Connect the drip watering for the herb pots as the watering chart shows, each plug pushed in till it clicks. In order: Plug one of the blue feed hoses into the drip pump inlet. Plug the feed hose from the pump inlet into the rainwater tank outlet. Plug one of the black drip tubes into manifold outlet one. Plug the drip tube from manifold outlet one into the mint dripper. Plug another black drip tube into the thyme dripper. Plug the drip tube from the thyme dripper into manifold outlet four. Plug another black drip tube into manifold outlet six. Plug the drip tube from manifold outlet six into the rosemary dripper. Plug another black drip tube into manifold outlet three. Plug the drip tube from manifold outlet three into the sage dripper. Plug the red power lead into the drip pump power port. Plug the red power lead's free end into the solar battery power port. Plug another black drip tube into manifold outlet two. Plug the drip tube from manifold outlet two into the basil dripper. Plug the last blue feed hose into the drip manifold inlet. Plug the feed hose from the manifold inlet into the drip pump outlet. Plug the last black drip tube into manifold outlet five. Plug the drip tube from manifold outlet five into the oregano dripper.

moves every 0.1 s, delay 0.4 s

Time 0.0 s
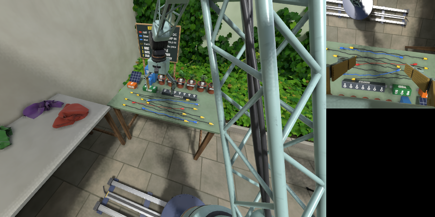C547 R493628416500600500405500531176e522475324

hold
B500502500
B500508500
B500517500
B500527500
B499535500
B499542500
B500548501
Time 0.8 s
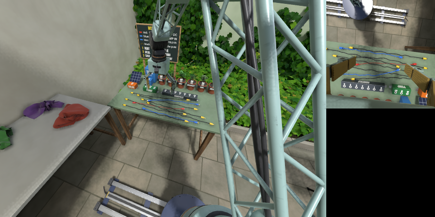C547 R493627416500600500405500531176e522475324

B499553501
B499558500
B500562500
B499565500
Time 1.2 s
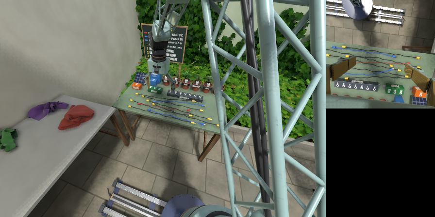C547 R493627416500600500405500531176e522475324

B499566500
B499566500
B499566501
B499564501
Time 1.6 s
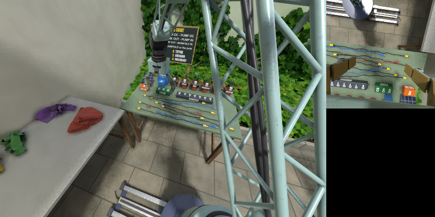C547 R493628416500600500405500531176e525475323

B499560500
B500556500
B500550500
B499544500
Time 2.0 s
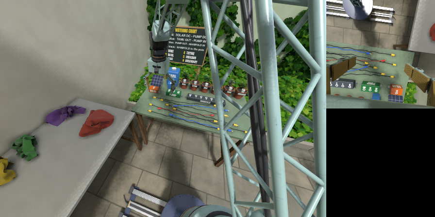C547 R493628416500600500405500531176e522475324

B499537500
B500530500
B500522501
B500513501
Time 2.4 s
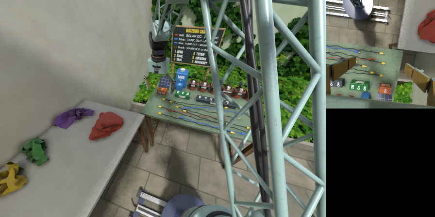C547 R493628416500600500405500531176e522475324

hold
hold
hold
hold
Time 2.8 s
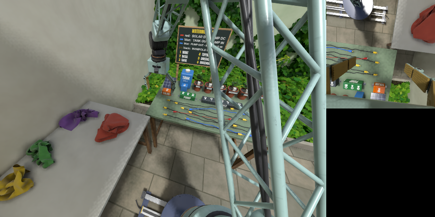C547 R493627416500600500405500531176e522475324

hold
R502500500500499500489
R514502501499497499500
R528504502498494499472
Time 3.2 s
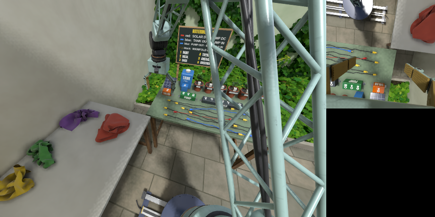C547 R493628416500600500405500531176e522475324

R542507504497489498500
R551508505496487498478
R554508505495486497500
R555508505495484496476
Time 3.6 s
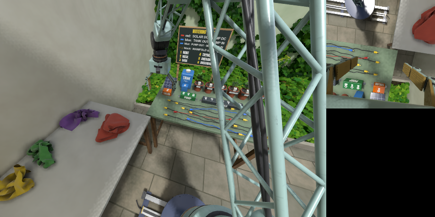C547 R499628417501600499404501526153e524475325

R553508505495483496500
R554509506495483495476
R555509506495483495500
R554508505496483495476
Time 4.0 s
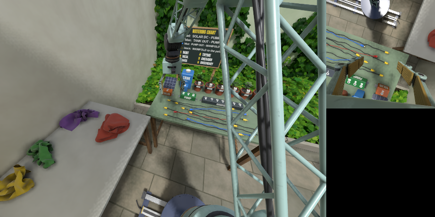C547 R518631418504600494400504508128e532477329

R553508505496483494500
R552508506495482494477
R552508506495482494500
R552509506495482494476
